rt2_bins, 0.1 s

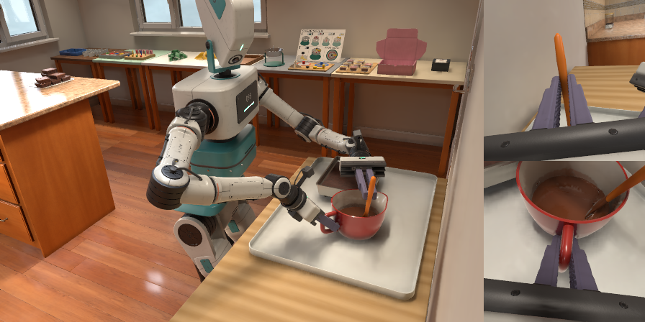R 467 -203 52, 52 47 -71, 67 -74 0, 14. L 566 -223 187, 23 -97 -7, -97 -23 0, 12. Base. Camera 596 -1194 762, -34 83 -44, 94 35 -7

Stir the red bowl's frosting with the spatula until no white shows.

0 128 128 128 128 128 128 255 127 144 128 128 128 128 255 128 128 128
